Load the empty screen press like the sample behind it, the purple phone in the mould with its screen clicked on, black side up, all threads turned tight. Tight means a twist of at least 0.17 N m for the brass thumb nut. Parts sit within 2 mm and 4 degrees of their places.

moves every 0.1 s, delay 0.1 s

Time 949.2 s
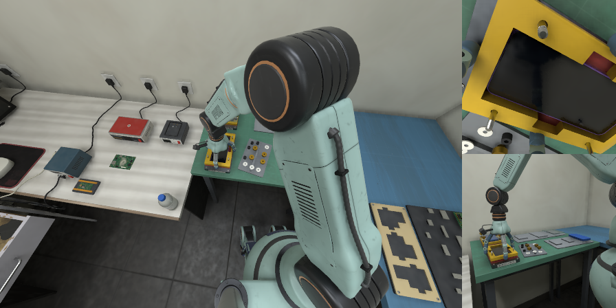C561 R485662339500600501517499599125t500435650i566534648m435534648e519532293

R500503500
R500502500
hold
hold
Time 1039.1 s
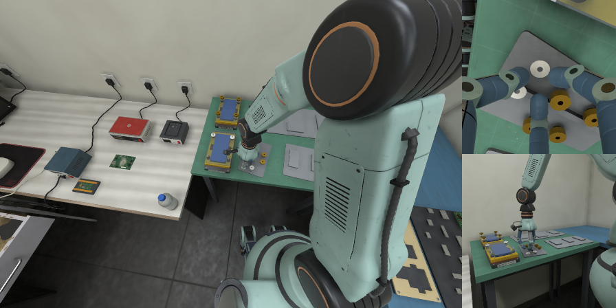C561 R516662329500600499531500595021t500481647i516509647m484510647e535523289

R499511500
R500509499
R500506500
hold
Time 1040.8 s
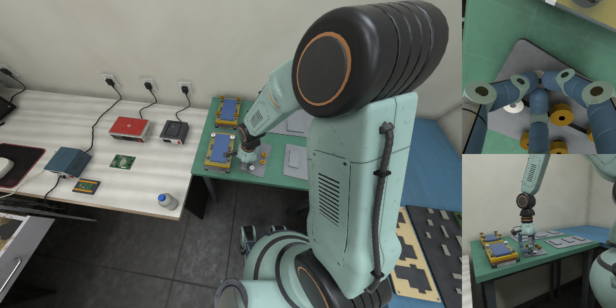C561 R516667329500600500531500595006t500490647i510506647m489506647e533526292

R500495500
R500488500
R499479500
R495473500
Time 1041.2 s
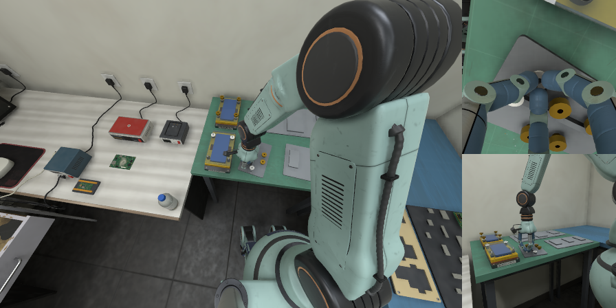C561 R516662329500600500531500595006t500490647i510506647m489506647e534523289

R483472502
R470476504
R457481506
R450487506
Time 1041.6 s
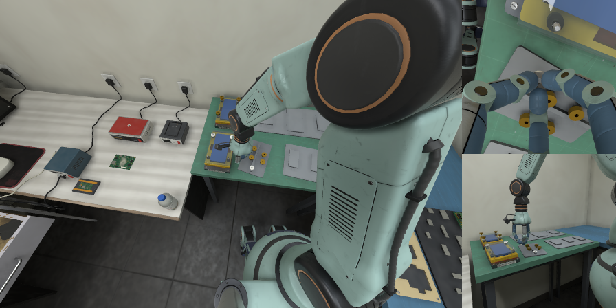C561 R504651331500600500531500595006t500490647i510506647m489506647e532520284

R446493507
R446498507
R450502506
R457505505
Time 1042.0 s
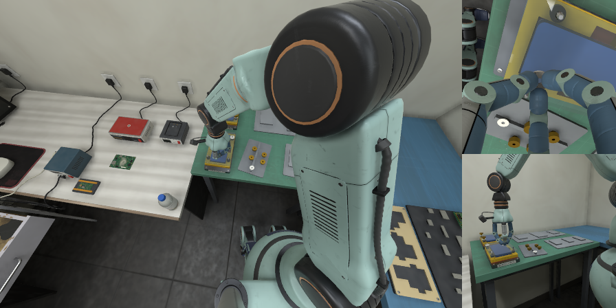C561 R483649334501600499531500595006t500490647i510506647m489506647e524524285

R469507504
R482508503
R492505501
hold
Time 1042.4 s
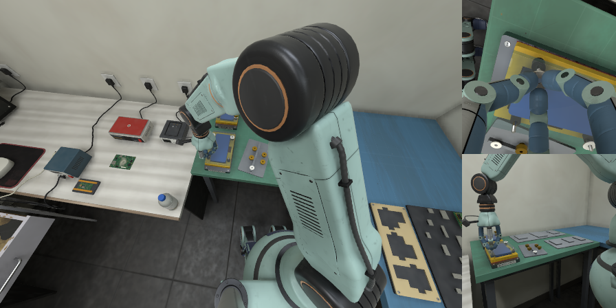C561 R472653335501600499531501595006t500490647i510506647m489506647e515530288

hold
R501500500500500501500
hold
hold
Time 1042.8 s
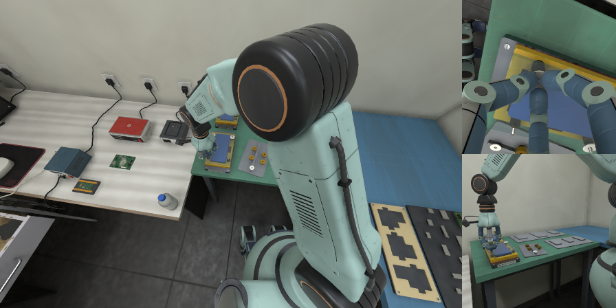C561 R472653335500600499531501595006t500490647i510506647m489506647e515530288

R500501500
R501502500
R501503500
R500503500
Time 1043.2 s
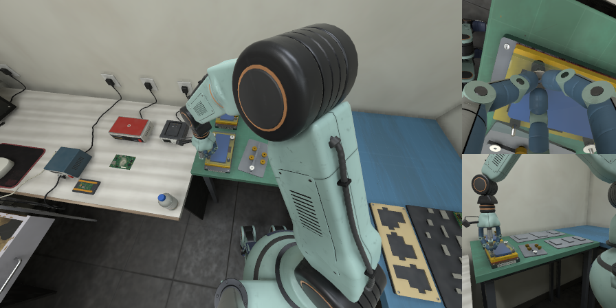C561 R472653335500600499531501595006t500490647i510506647m489506647e515530288

R500503500
R500503500
R500503500
R500503500
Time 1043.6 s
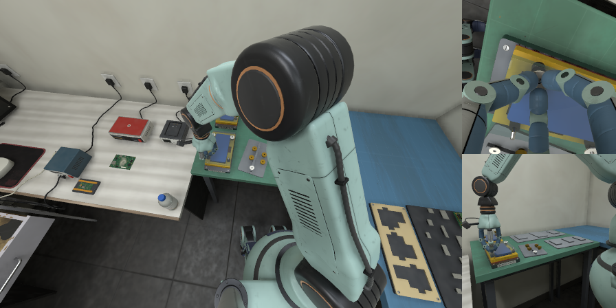C561 R472655335500600499531501595006t500490647i510506647m489506647e515531289

R500503500
R500503500
hold
R500502500
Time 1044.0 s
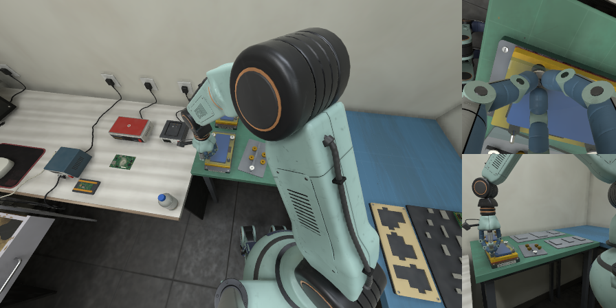C561 R472656335500600499531501595006t500490647i510506647m489506647e515531289

hold
hold
Ri494497497m506497497
Rt500501499i497498498m503499498
Rt500495499i502501499m498501499
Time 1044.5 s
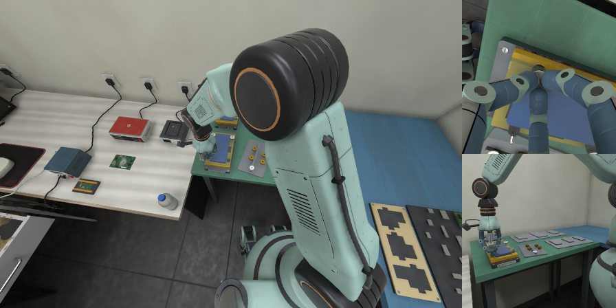C561 R472656335500600499531501595006t500490647i510506647m489506647e514531289

Rt500492499i506503499m495503499
Rt500492500i507504500m494504500
Ri505503500
Rm498502500
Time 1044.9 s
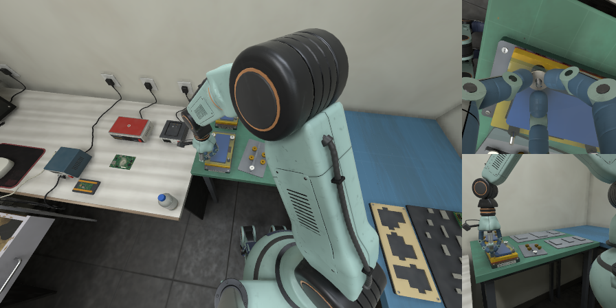C561 R472656335500600499531501595016t500483646i514508646m486508646e514531289

hold
hold
hold
R500493500
R503486500500501500500
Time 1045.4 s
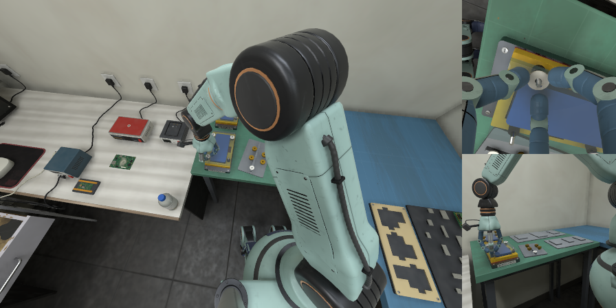C561 R472656335500600499531501595021t500481647i516509646m484510646e514531289

R513485498500505500500
R525489495500509500500
R537494492500514500500
R547498490500517500500
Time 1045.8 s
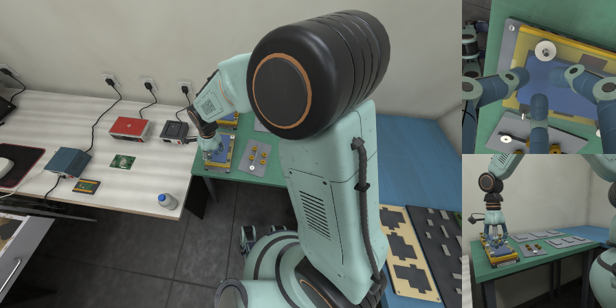C561 R480650333499600500540501592021t500481647i516509646m484510646e519527287

R551502489500518499500
R552505489500518499500
R552508490500517500500
R551509490500516500500
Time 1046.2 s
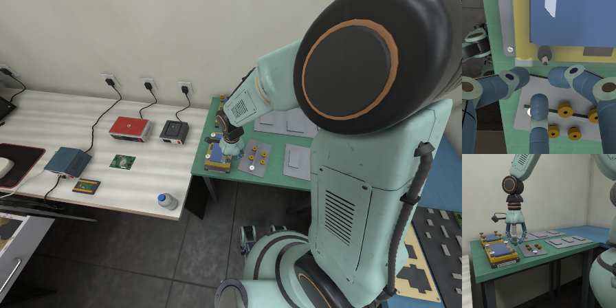C561 R502652329499600500563500577021t500481647i516509646m484510646e530520283

R547511490500513499500
R540512492500510499500
R528511495
R516510497500502499500
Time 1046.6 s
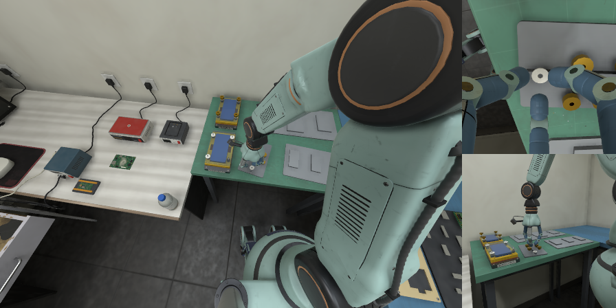C561 R522657325499600500576500565021t500481647i516509646m484510646e539518283

R506506498
hold
hold
R500506500
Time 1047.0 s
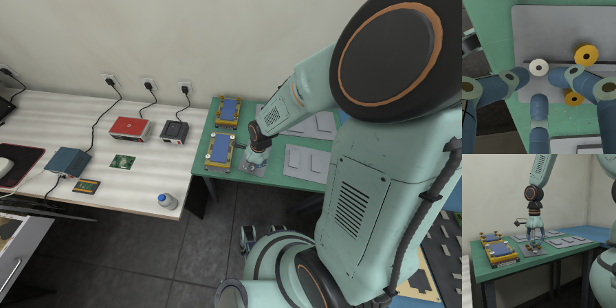C561 R524658324500600500577500564021t500481647i516509646m484510646e539519284

R500512500
R500514500
R500512500
R500509500
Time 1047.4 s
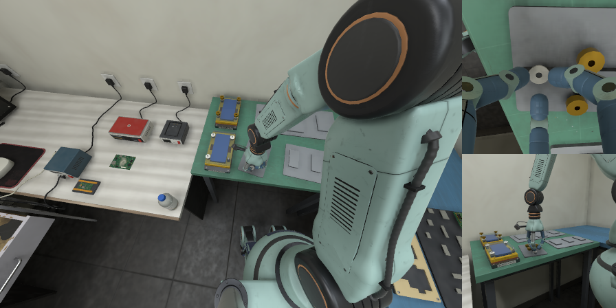C561 R524663324500600500577500564021t500481647i516509646m484510646e538521287

R500506500
hold
hold
Rt500505500i496498500m503498500
hold
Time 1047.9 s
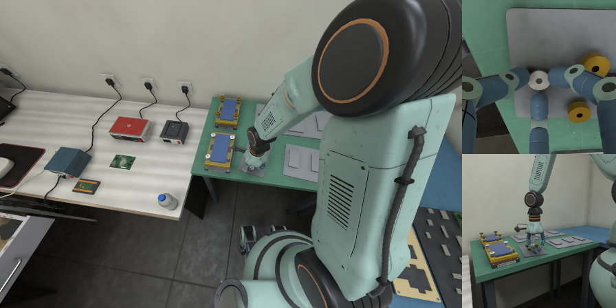C561 R524665324500600500577500564021t500481647i516509646m484510646e537523289

Rt500505500m504498500
Rt500500499i496498500m504498500
Ri496498500m504498500
Ri496498500m504497500
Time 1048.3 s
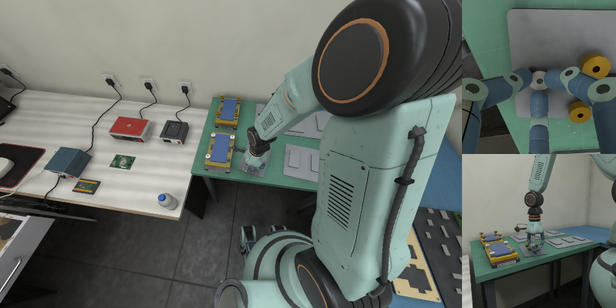C561 R524665324500600500577500564013t500484647i512507646m488508646e537523289

Ri496498500m504497500
Ri496498500m504497500
Ri496498500m505498500
Ri496497500m501500500
